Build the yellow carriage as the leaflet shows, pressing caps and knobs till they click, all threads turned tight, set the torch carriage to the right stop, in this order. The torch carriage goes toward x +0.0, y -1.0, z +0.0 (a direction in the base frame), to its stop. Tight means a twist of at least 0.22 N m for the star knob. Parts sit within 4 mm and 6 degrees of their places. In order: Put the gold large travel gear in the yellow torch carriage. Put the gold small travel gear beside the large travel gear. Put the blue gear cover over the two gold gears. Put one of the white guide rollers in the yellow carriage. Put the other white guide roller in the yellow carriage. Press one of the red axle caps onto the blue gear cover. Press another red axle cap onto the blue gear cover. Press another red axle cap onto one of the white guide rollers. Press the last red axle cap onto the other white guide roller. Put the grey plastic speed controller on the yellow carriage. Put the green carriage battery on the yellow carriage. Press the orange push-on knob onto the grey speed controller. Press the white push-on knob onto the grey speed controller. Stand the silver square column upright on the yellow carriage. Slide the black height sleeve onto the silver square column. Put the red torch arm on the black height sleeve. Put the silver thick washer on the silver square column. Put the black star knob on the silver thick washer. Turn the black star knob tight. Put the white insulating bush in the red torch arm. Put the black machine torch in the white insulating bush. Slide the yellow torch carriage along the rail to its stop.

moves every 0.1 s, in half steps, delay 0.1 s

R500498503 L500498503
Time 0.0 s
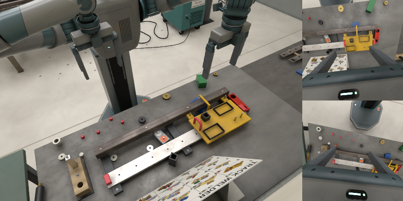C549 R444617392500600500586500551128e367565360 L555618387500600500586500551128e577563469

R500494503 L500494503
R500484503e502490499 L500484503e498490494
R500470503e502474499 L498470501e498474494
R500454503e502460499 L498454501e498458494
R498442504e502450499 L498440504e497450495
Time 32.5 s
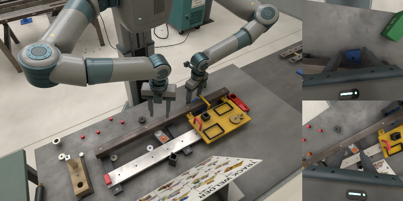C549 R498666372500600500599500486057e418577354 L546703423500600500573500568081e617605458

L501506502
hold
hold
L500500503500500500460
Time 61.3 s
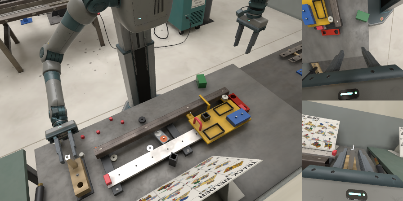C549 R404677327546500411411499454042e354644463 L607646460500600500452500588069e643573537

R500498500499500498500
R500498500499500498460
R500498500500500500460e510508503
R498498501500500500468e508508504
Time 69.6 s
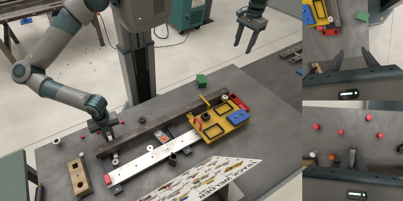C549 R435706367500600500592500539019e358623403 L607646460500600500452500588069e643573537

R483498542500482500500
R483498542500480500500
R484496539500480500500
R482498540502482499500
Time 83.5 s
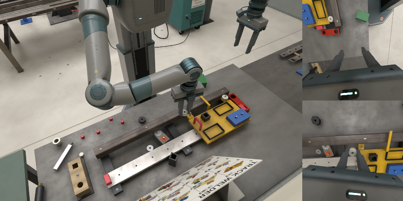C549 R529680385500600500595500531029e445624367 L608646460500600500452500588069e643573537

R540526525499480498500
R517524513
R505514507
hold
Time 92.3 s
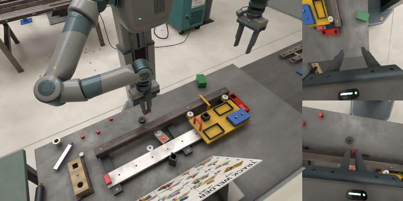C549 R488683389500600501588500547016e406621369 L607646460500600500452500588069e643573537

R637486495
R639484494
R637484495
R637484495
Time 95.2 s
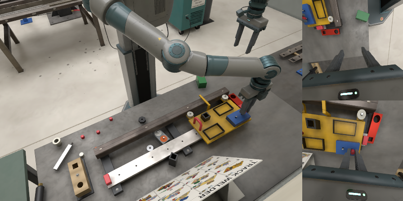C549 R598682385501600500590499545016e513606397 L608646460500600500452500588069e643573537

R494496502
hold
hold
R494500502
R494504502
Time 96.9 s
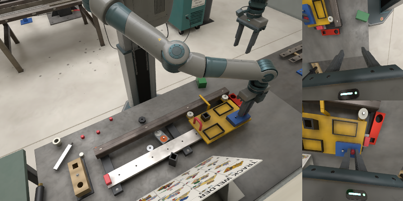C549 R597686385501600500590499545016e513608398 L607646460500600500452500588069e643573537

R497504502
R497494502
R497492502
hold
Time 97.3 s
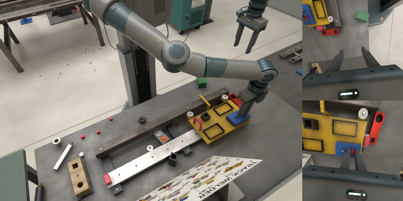C549 R597686385500600500590500544016e513608398 L608646460500600500452500588069e643573536

hold
hold
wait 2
R497494502
R497496502500500500511
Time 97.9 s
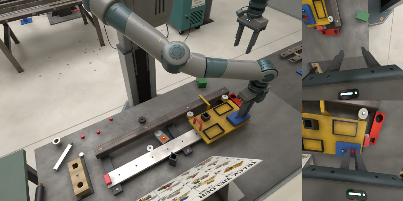C549 R597686385500600500590500544016e513608398 L608646460500600500452500588069e643573537

hold
hold
hold
R496498501
R496482501
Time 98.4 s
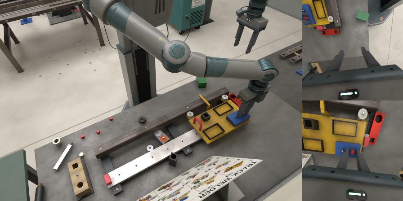C549 R598686385500600500590500544027e513608398 L608646460500600500452500588069e643573537

R494462502
R488432501
R477414502500502500500
R447410498e450488440
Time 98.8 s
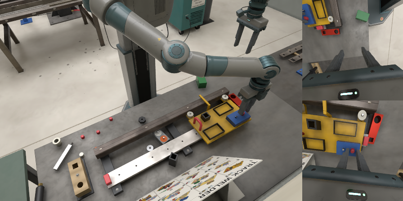C549 R597679385500600500590500544027e511605393 L608646460500600500452500588069e643573537

R417422498502502499512e426504425
R389454496e401526421
R372484496501504502500e389538427
R364506496e386542437
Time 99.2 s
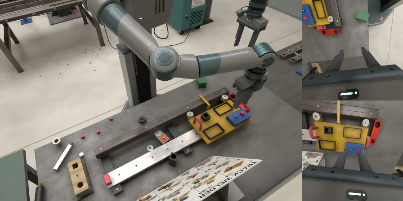C549 R584668384501600500590499543039e495608380 L608646460500600500452500588069e643573537

R363516495501504502500e384544445
R364522496e383542453
R363524497502504503500e380524453
R363522497e380506453
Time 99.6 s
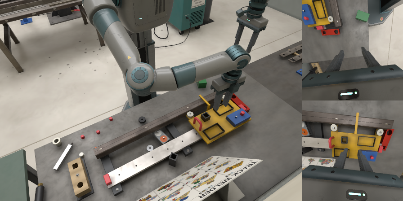C549 R561670383501600499591499542039e474615370 L608646460500600500452500588069e643573537

R362522496502504503500
R362522496
R362524496
R364524496501502502500
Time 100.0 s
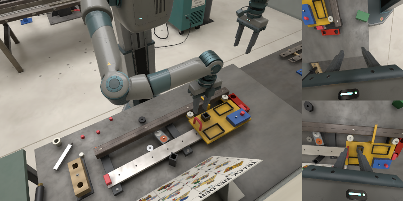C549 R541673382501600500592499540039e458615365 L608646460500600500452500588069e643573537

R364524496501504502500
R364522496
R364520496501504502500
R364520496
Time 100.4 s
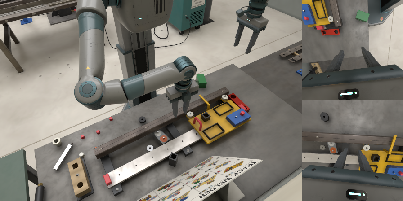C549 R519677381501600500592499538039e435617362 L608646460500600500452500588069e643573537

R364520496501504502500
R366522498
R364522496
R367520497500502500500
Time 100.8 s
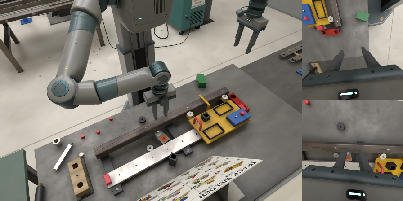C549 R493682380500600500593500536039e406615365 L607646460500600500452500588069e643573537

R366520495500504500500e367480544
R366520495e370478552
R366520495501504502500
R367520497
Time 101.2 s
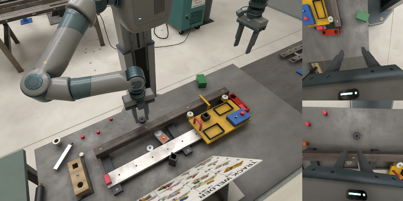C549 R473685379501600500594500535039e388612371 L607646460500600500452500588069e643573537

R367520497
R367520497500502500500
R367520497500504500500
R366520495
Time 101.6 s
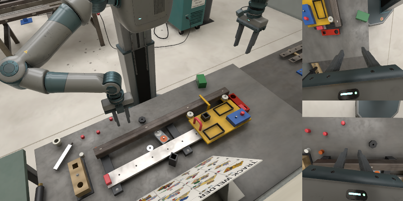C549 R451688378500600500594500534039e368603381 L607646460500600500452500588069e643573537

R369520495500504500500
R376522495
R392526496
R423532499
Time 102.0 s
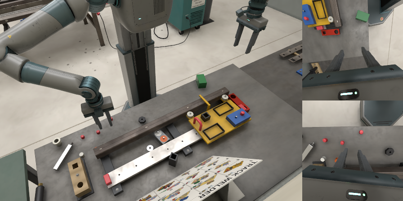C549 R428692377500600500595500532039e352590392 L607646460500600500452500588069e643573537

R453538499498502501500
R478528501
hold
hold
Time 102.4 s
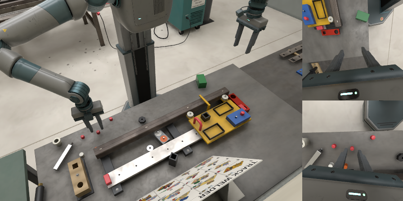C549 R418698376500600500595500531039e348586395 L607646460500600500452500588069e643573537

hold
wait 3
R504500502
hold
hold
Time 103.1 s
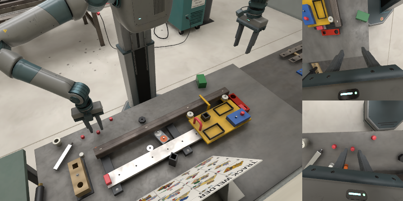C549 R418699376500600500595500531039e349586395 L607646460500600500452500588069e643573537

R501498502
hold
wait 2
R495512503
R493526505503500500500
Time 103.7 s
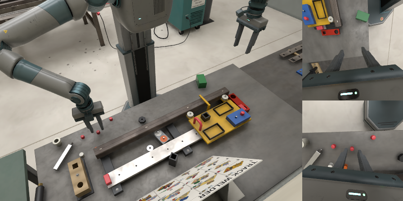C549 R419699376500600500595500531039e349587395 L607646460500600500452500588069e643573537

R493536505
R497538502
R500528503
R498516501
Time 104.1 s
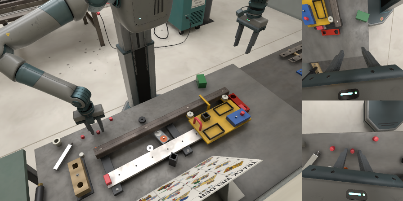C549 R418706377500600501595500531039e350590394 L607646460500600500452500588069e643573537

R498506501
hold
hold
R500498503500500500460
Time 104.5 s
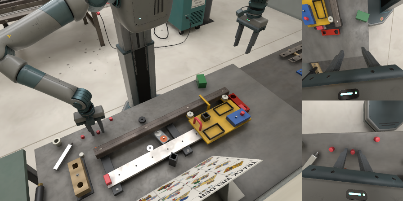C549 R418707377500600501595500531039e350591394 L607646460500600500452500588069e643573537

hold
hold
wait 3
R500484500
R503466500
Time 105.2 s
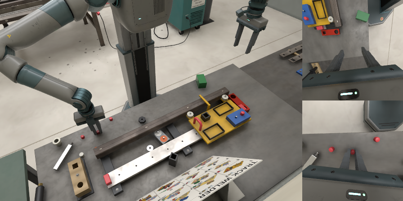C549 R418707377500600501595500531017e350591394 L607646460500600500452500588069e643573537

R513440501499504498500
R531426502500508500500
R567428504500512500500
R598442503500512500500
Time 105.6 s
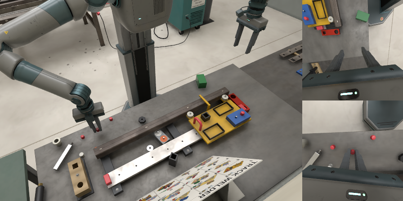C549 R420698377500600501596500529017e349587395 L607646460500600500452500588069e643573537

R623458503500514500500e567566442
R632468502500514500500e585576434
R636474504500514500500e600578431
R634476505500514500500
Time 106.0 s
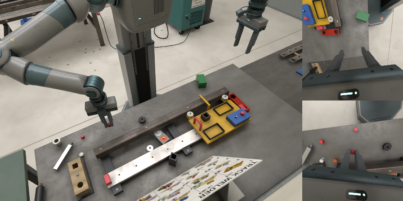C549 R441690377500600501598500520017e362599384 L607646460500600500452500588069e643573537

R634474505500514500500
R636474504500514500500
R636474504500514500500
R637476503499514498500
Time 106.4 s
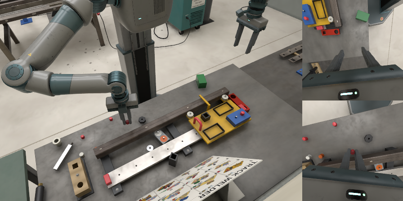C549 R461686378500600501599500513017e377609376 L607646460500600500452500588069e643573537

R636476504499514498500
R637476505499514498500
R637474505499514498500
R636474504499514498500
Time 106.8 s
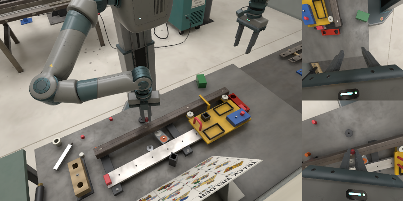C549 R485682378500600501600500504017e401617368 L607646460500600500452500588069e643573537

R636474504500514500500
R634474502500514500500
R636474504499514498500
R634474505499514498500
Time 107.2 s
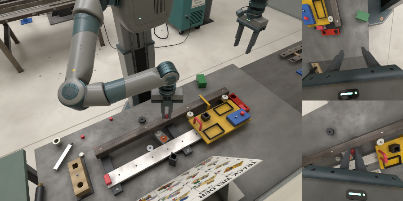C549 R512678378500600502600501495017e431621364 L608646460500600500452500588069e643573537

R634474505499514498500e639470494
R633476503499514498500e635460497
R634474502499514498500e632462506
R633474503499514498500
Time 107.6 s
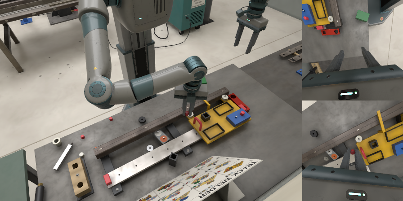C549 R532674379499600501599501487017e449617364 L608646460500600500452500588069e643573537

R633474503499514498500
R633474503498514497500
R634476502498514497500
R634476502498514497500
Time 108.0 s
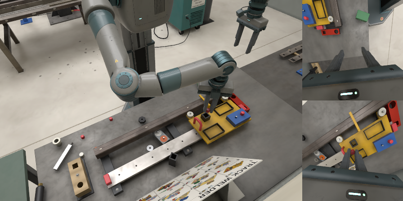C549 R558670380499600501598501478017e477610370 L608646460500600500452500588069e643573537

R633488503498514497500
R627504502498514497500
R606538503498514497500
R579564500498512497500
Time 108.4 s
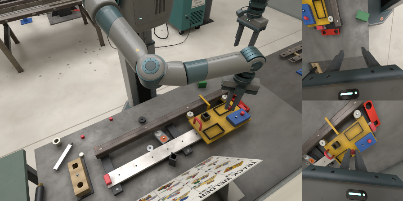C549 R579668380499600501596501471017e494606378 L608646460500600500452500588069e643573537

R544574500498510497500
R519566499
R504542499
R497520500
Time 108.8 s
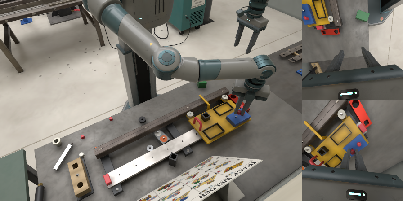C549 R590679381500600501594500465017e504607387 L608646460500600500452500588069e643573537

hold
hold
hold
hold
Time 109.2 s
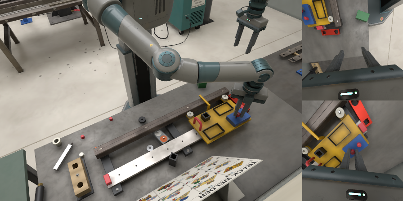C549 R590682380501600500594499465017e504609388 L608646460500600500452500588069e643573537

hold
hold
R493496500
R493496500501500502500
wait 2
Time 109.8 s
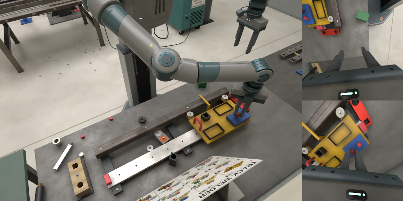C549 R589682380500600501594500465017e504608388 L608646460500600500452500588069e643573537

hold
R497502502499502498500
R495504503
R494506502
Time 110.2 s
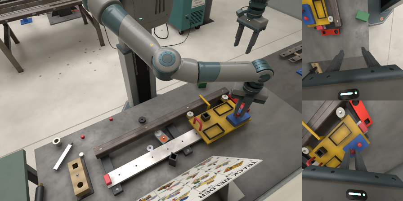C549 R589682380500600501593500464017e504609388 L608646460500600500452500588069e643573537

R496504501
R496506501
R497510502
R497512502e508512514
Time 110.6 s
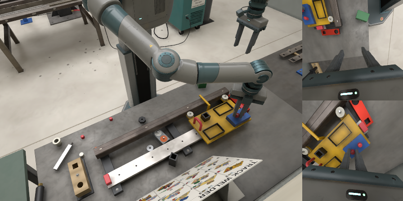C549 R589684380501600501593500464017e504610388 L608646460500600500452500588069e643573537

R497514502
R497512502
R497512502
R498510501
